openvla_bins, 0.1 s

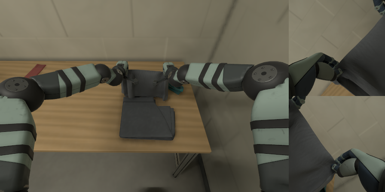R 111 -122 742, -1 24 97, -5 -97 24, 0, tips 16 39 102, 15 52 105, 4 49 105, -11 45 102. L -99 -129 739, 3 23 97, -5 97 -23, 1, tips 16 -36 103, 18 -52 106, 3 -48 105, -11 -44 102. Base. Head 0 49. Camera 689, 0 -66 -75

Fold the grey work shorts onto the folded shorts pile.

128 134 126 128 128 128 0 128 128 128 128 128 128 128 128 128 128 128 128 128 134 125 130 128 128 0 128 128 128 128 128 128 128 128 128 128 128 128 128 128 128 128 128
